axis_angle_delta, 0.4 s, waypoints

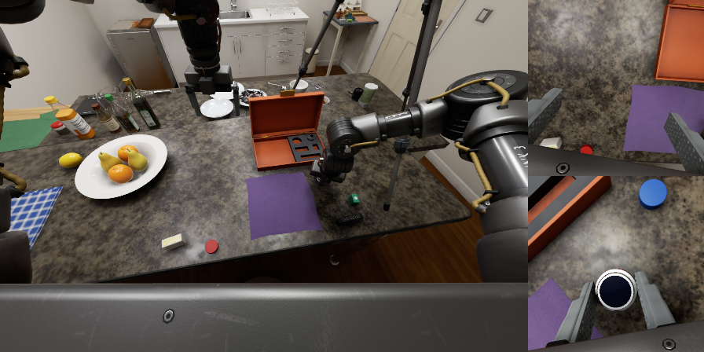R 527 -233 30, 36 -12 -93, -34 -94 0, 41. L 600 140 282, 0 0 -100, 0 -100 0, 110. Base. Head 0 54. Camera 124 0 602, 59 0 -81, 0 -100 0

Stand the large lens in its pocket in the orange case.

right position: -0.1 0.0 0.9; rotation: -0.44 0.24 -0.86 0.7; gripper: 0.1
left position: 0.0 0.0 0.0
base: 0.0 0.0 0.0
